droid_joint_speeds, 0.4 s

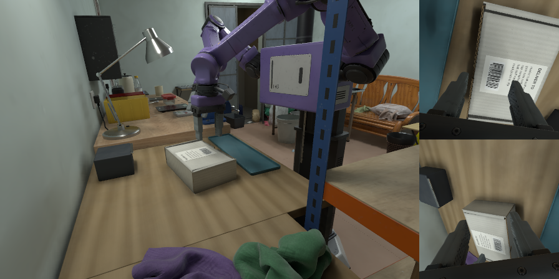R joints 147 36 39 130 -83 -50 10, 481 -121 161, 53 14 -84, -85 1 -53, 60. L joints 136 0 33 88 -11 -64 -32, 530 51 123, 4 0 -100, 100 0 4, 60. Torso joints 728. Base. Camera 850 636 340, -45 -83 -33, -86 50 -6

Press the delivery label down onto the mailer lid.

[0.00, 0.00, 0.00, 0.00, -0.01, 0.00, 0.01, 0.36, 0.49, 0.32, 0.01, 0.54, 0.01, -0.08, 0.06, 0.36, 0.001, 0.000, 0.000, 0.000]
